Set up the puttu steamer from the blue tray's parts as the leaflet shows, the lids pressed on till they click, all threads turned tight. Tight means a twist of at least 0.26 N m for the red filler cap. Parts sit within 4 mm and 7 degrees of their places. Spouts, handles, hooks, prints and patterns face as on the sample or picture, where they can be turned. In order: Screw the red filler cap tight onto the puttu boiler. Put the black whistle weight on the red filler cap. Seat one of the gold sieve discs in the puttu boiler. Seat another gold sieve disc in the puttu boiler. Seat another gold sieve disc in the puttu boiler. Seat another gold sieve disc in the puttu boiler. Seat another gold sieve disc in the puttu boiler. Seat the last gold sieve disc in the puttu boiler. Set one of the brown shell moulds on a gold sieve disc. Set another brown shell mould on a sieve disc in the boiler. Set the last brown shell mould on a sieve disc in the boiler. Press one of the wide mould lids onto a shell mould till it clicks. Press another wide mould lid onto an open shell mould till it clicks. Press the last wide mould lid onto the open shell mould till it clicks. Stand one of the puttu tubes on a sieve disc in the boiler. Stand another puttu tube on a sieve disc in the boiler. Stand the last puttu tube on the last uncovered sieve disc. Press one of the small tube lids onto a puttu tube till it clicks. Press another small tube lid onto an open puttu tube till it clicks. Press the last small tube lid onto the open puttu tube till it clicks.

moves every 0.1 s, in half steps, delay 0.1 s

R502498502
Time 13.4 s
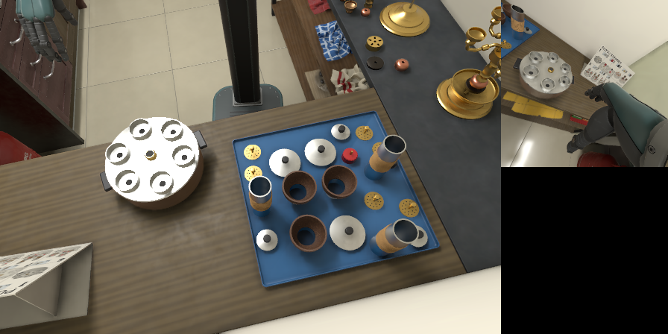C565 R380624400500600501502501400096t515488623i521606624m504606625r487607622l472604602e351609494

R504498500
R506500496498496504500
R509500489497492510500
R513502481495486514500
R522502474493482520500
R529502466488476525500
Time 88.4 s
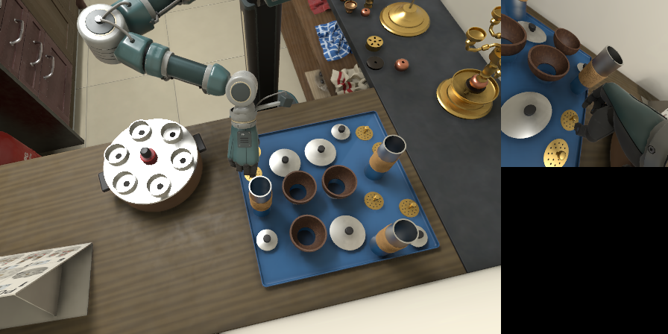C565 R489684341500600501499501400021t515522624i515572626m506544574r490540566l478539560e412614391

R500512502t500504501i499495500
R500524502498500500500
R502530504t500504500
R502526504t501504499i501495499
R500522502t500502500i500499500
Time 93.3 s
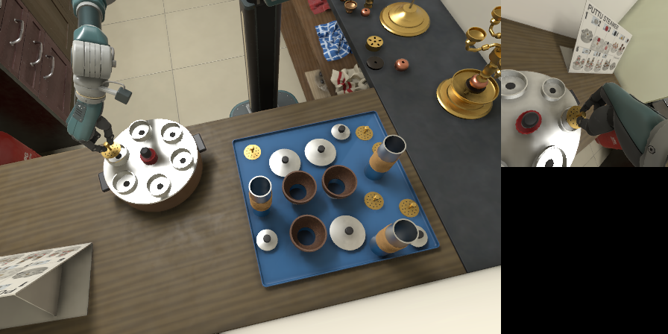C565 R396662348501600501441501419001t515535624i516557625m507545563r490543556l478542551e390620448

R502508502503500492500
R504506500503500492500
R502504502
hold
R502500502
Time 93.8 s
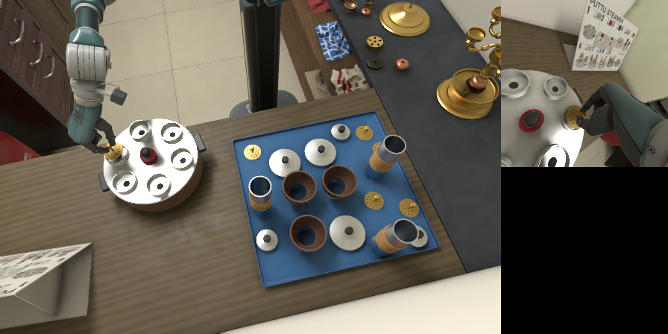C565 R396664348507600503441507419001t515535624i516557625m507545563r490543556l478542551e390620448

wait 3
R502502500
R504504500
R504506500
R504508502
R502516502
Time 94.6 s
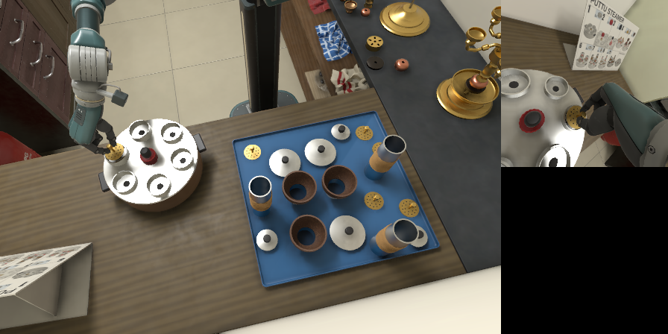C565 R397665348507600503441506419001t515535624i516557625m507545563r490543556l478542551e390620448

R502522502
R500524502
R502522502
R506514500
hold
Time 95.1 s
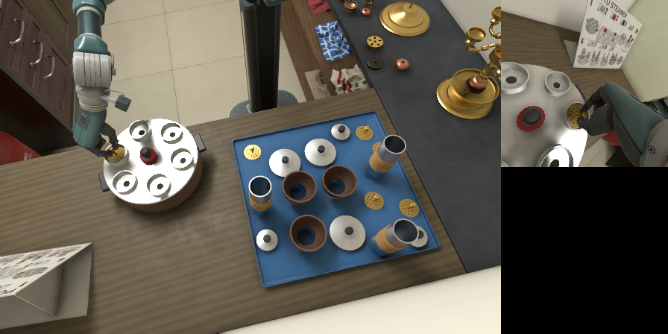C565 R396671348507600503441507420001t514536624i516557625m507545563r490543556l478542551e389620449

hold
hold
Rt502512496i502487495
R502496500t501504499i501496499e500506500
Rt500499500i500501500e500506500
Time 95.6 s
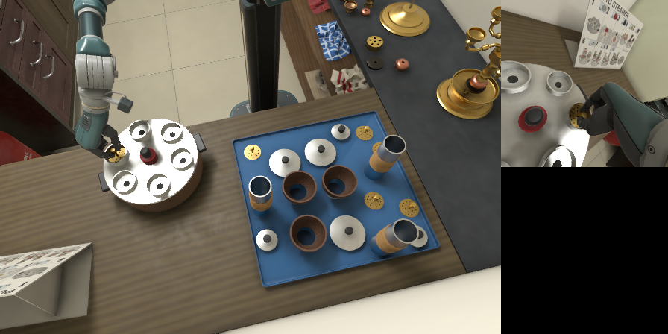C565 R397671348507600503441507419001t514535624i516557625m507545563r490543556l478542551e390620448

R500496502t500499500
R500494502t500499500i500502500
R502490502t500498500
R502480500t500495500i499506500m500500502r500499502l500499501
R508466499t501494500i499506500m500501504r500497503
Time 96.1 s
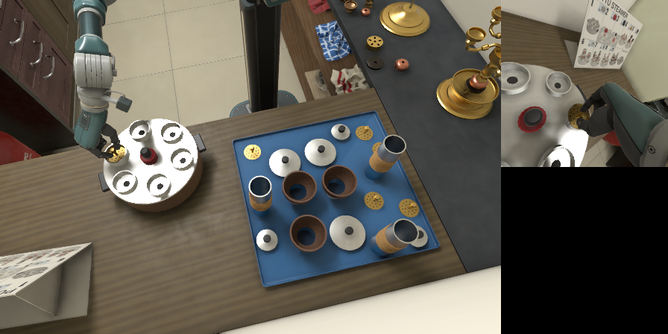C565 R396670348507600503441507419005t514533624i516560626m507545563r490543556l478542551e390620449

R531450490t501496500m500499505r500498506l500499504
R560440478500498502500m500498507r500499504l500499503e501496460
R592456471500496502500i500501500r500500503l501499506e505490438
R614480470500494502500m500499504r500500502e507486430
R628498479500494504500r500500502l501499504e512480425
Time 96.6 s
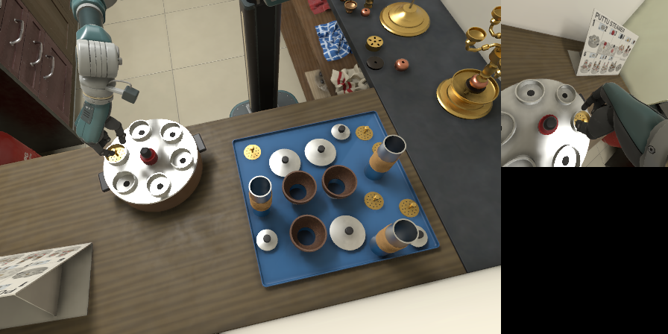C565 R408659344506600503442506419012t515527624i515566626m507544571r490540562l478540555e390619441

R631504490m499500502r500500502l500500502e516484425
R632506504498496502500r500500502
R629506514498494502500r500500502
R628510526500494502500
R626512533500494502500
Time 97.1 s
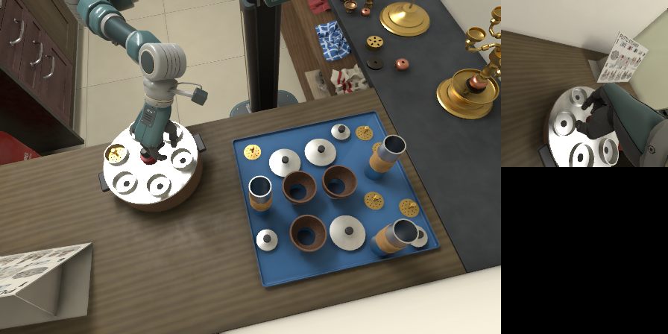C565 R445660342503600502446503416013t515527624i515567626m506543574r490540565l479539559e396613416

R623516541
R619524547500496502500
R613538550500496502500e560486414
R604552552500496502500
R585564544
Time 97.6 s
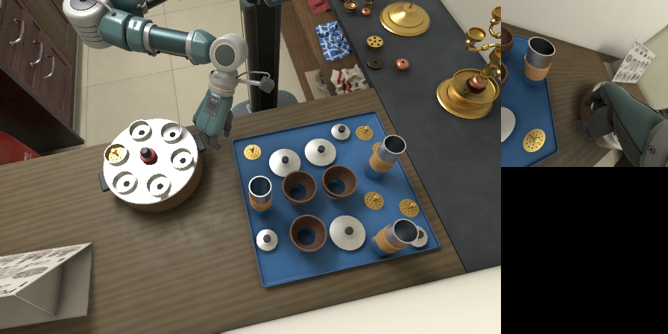C565 R476667353501600501450501414013t515527624i515567626m506543574r490540566l479539559e411609393

R563574537500498500500
R536566523
R517550513500498500500
R506528506
R502512502
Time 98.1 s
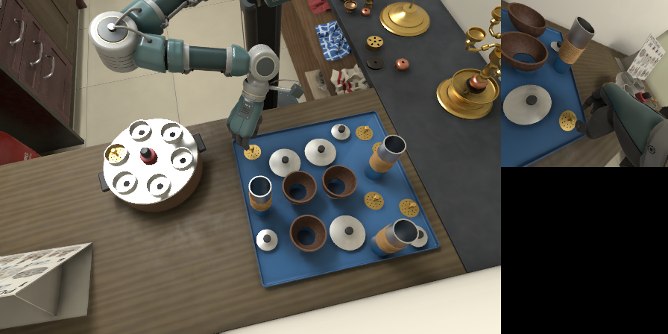C565 R488683360500600501451501413013t515527624i515567626m506543574r490540566l479539559e421614383

R502502500
hold
hold
R500512502
R500524502498498500500
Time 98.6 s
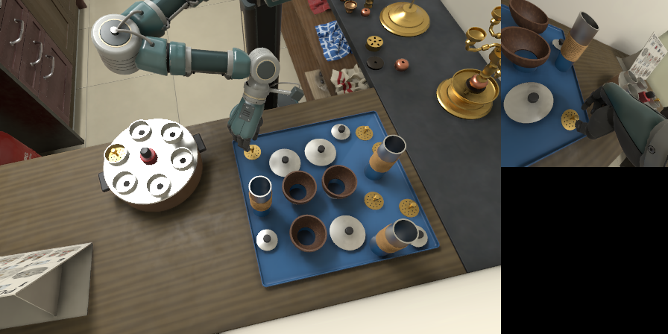C565 R488685360500600501451501413013t515527624i515567626m506543574r490540566l479539559e421615383

R500528502
R500526502
R500522504
R502518504
R502508502
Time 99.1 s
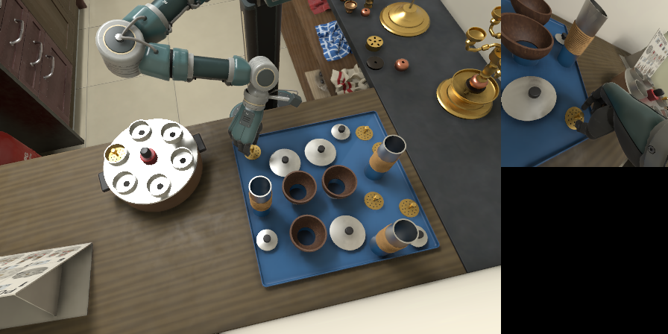C565 R488691360500600501452501412013t515527624i515567626m506543574r490540566l479539559e421617383

hold
hold
R502500502t500502500i500496500
R502502502t500505500i500494500
Ri500494500
R500502502t500504500i500493499
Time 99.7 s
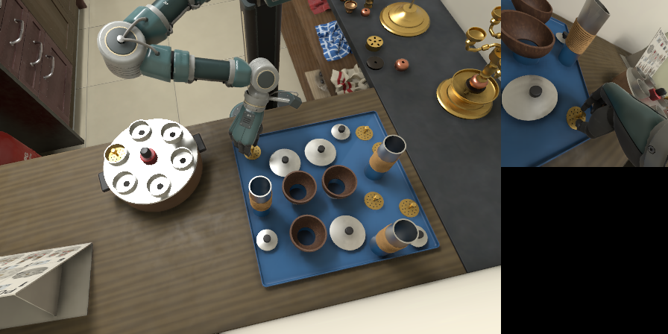C565 R488693360500600501452501412006t515531624i515562626m506543574r490540566l479539559e422618382

R500500502t500504500i501493500
R500496502t500504500i501494500
R502494502t500502499i500498499
R502490502t501508497i501492496m500500499r500500499l500500499
R502474502t502515495i503486494m501500497r500500497l501500497
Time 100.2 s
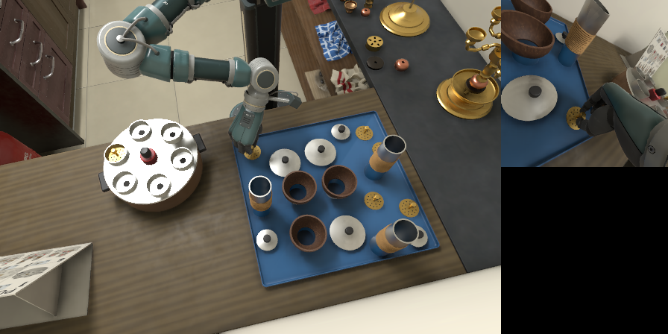C565 R488692360500600501452501412003t515532624i516557626m506543574r490540566l479539559e422618383

R498454502t502517495i503485494
R486426497m500500497r500500497l501501497
R469404490500502500500t502516495i502485494m500500497r500500497l500500498
R441396482m500500497l500500498
R416404476500502500500m500500497r500500497l500500498
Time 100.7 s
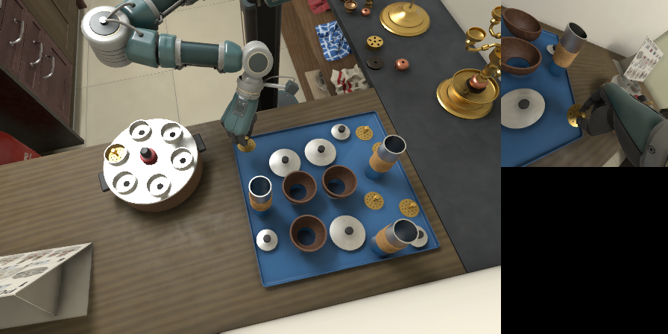C565 R481672357500600501451501413000t515534624i518555625m506543569r490540561l479540555e412611391

R395422476500502500500
R385438479m500500497r500501497l500501498
R377452487500502500500
R372460497t503516494m500500497l500501498
R371468509500502502500m500501498r499501499e459538625
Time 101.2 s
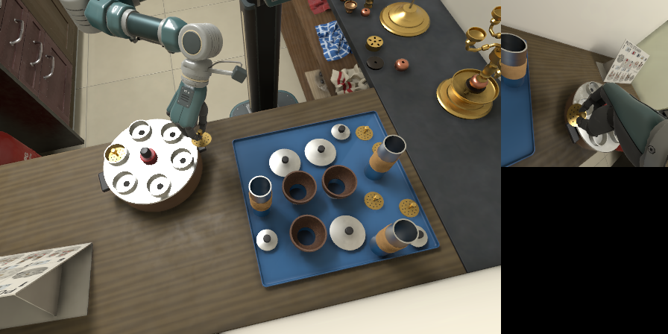C565 R450656352501600501450501413000t515534624i518555625m506544565r491541557l479541552e394613421

R370474520500502502500
R373482537
R378490549500502502500m500501499r500502499l500501499
R394510554e501530620
R414532550500502500500e511532601
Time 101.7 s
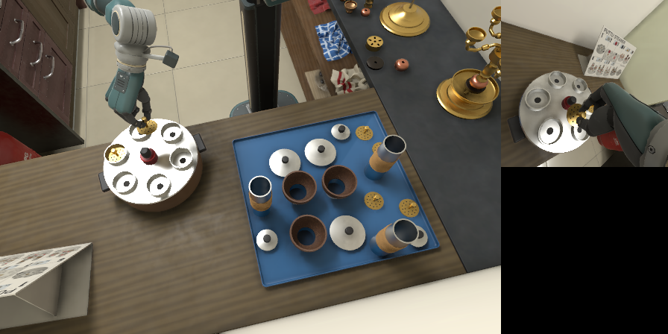C565 R420653360501600501449501414000t515535624i518555625m506545563r490542556l478542551e390621448

R447544534
R477544518
R496530506
R502514500t504516494i500486494
hold
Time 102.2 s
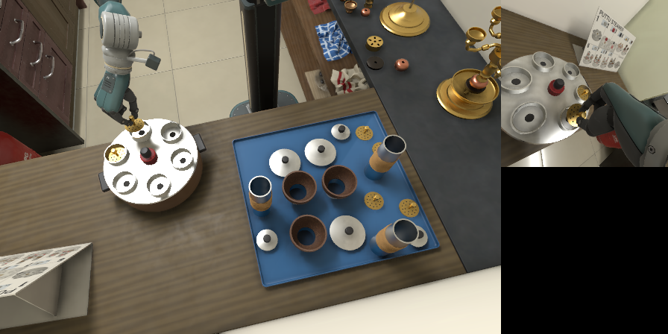C565 R409662367501600501448501415001t515535624i518555625m506545563r490543556l478542551e392626464

R502500500
hold
hold
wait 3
R502500498
hold
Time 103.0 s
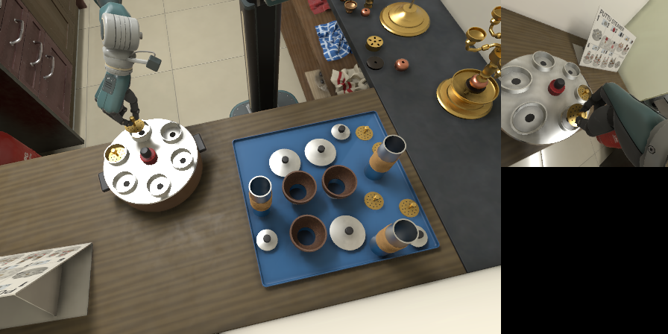C565 R409662367501600501448501415001t517534624i516555625m506545562r490543556l478542551e392626464

Rt501516495
hold
hold
R502506500504500500500
R502512500506500498500
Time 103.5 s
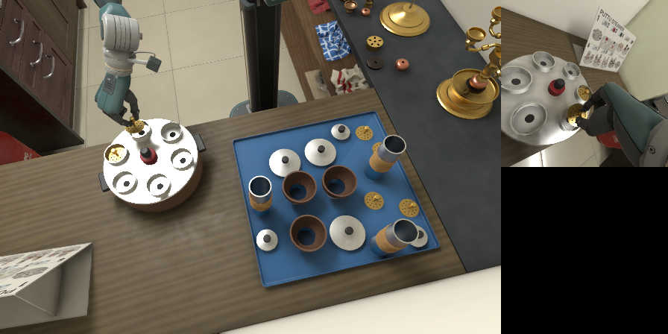C565 R409662366501600501448501415001t517534624i516555625m506545562r490543556l478542551e392626464

R502516500508500499500
R502516500508500499500
R504510500
R504504500t500517494i502487495
hold
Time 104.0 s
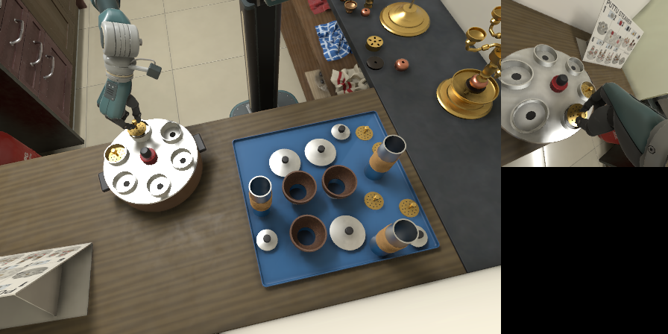C565 R410666366502600507448507415001t517534624i516555625m506545562r490543556l478542551e391624462

hold
R502502502502500498500e500506500
R502506502e500506502
R502508500e500504502
R502508500e500500502
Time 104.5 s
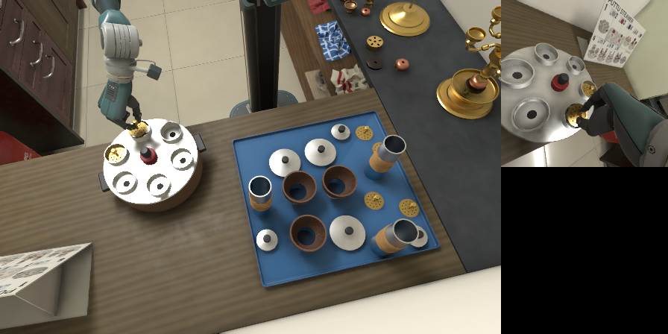C565 R410667367503600508448508415001t516534624i516555625m506545562r490543556l478542551e391625462

R504516500e500504504
R502524502
R500526502
R498524502
R498520502
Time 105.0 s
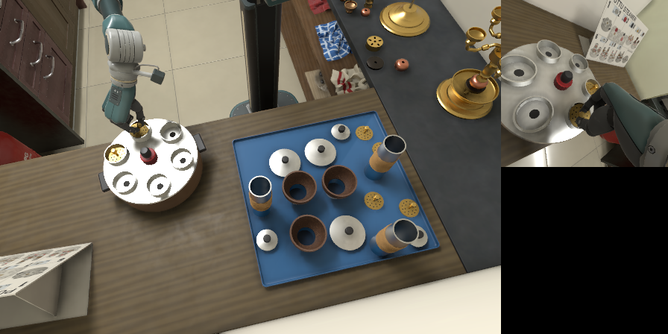C565 R410671367503600507448508415000t516534624i516554624m506545562r490543556l478542551e391625462

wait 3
Rt501507498i501493498
R502502500t501500500i500499500
R502500500t500499500i500501500
R502498500t500499500i500501500
R502496502t500499500i500502500
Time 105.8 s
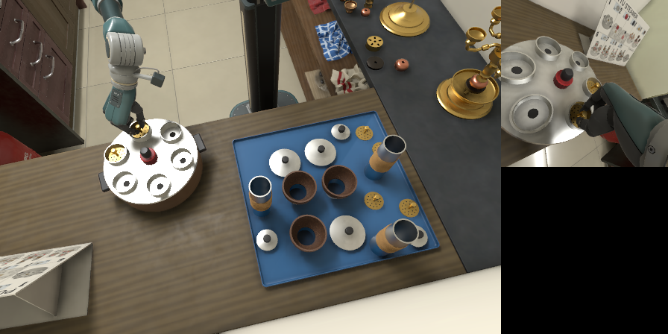C565 R410673367503600508448508415002t515534624i516556625m506545562r490543556l478542551e391625462

R502492502t500498500i500503500
R504480500t500493500i499509500m500499504r500498504l500498503
R508464497500498500500r500499504l500499503e498502494
R525442486500496500500t500496500m500499507r500498507l501498506e496500474
R546428471500492500500m500500505l501499503e492492449
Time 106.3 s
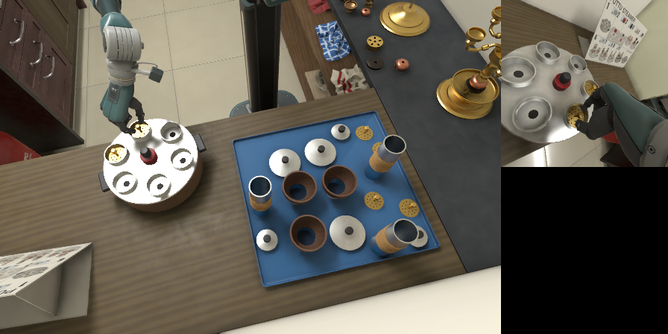C565 R411667366503600508449508415012t515527624i516564625m507544566r490542559l478541553e391625462

R577436456500490500500i500501500m500501504r500500503l500500503e492480415
R600454445500490500500m500500502r500500502l500500502e496474393
R613472440498488500500m500500502r500500502e504470386
R619488443498488500500m500500502e515468383
R620498449498488500500r500500502l500500501
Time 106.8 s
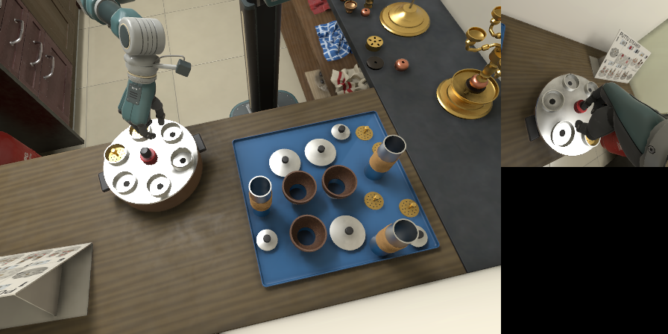C565 R437655352502600507458507410013t515527624i516566625m507544572r490541565l478540558e391618432

R622506453498488500500m500500502
R621510459498486500500
R623512463498484500500
R625512469498484500500l501499501
R626512475498484500500
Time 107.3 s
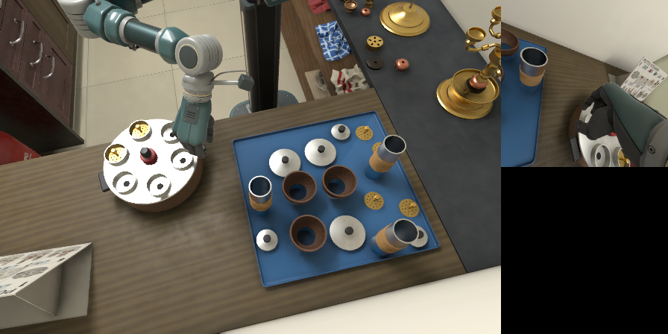C565 R466657341501600507469507405013t515527624i516566625m507544574r490541566l478540559e400610408

R628510483498484500500
R629512489498482500500e578478418
R631512498496482500500
R628512505496482500500
R627514517498482498500
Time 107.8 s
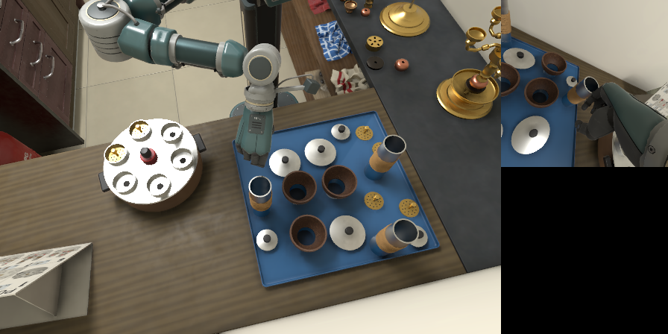C565 R503661337499600505486505401013t515527624i516566625m507544574r490541567l479539560e426604380

R627512523498480498500
R626512533498480500500
R623514541498482500500
R619514551498484498500e603502467
R616514557498484498500e602498475
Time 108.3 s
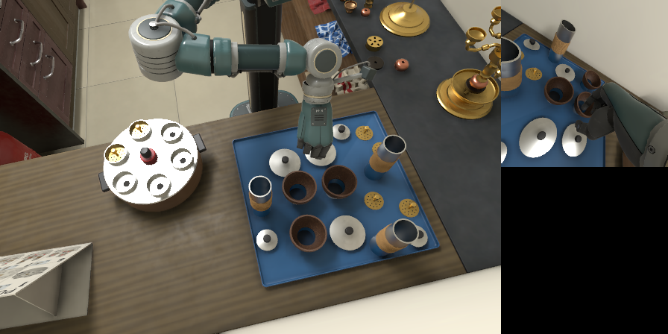C565 R533665344499600504501504400013t515527624i516566625m507544574r490541567l479539560e448604369

R611514566498482498500e602506481
R609514572498484500500e603510488
R603520578498486500500
R594532579498486500500
R579546574498488498500
